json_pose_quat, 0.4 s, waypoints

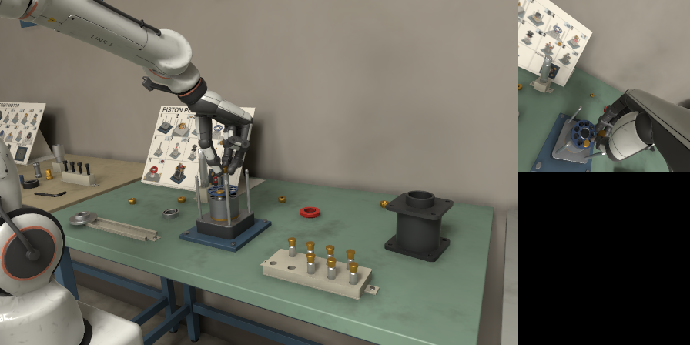R 548 -36 180, 0 -1 -100, 96 -28 0, 5, tips 21 52 176, 33 78 178, 9 78 178, -15 61 79, -31 59 72. Base. Camera -209 -585 432, 82 49 -28, 50 -86 -5
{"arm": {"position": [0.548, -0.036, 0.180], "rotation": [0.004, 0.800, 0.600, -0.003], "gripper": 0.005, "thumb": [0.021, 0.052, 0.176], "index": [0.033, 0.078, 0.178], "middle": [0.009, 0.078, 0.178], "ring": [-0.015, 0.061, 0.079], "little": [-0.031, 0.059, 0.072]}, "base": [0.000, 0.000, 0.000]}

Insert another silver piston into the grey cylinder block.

{"arm": {"position": [0.549, -0.039, 0.174], "rotation": [-0.009, 0.800, 0.600, 0.005], "gripper": 0.000, "thumb": [0.022, 0.061, 0.174], "index": [0.032, 0.072, 0.176], "middle": [0.009, 0.073, 0.176], "ring": [-0.015, 0.061, 0.080]}}
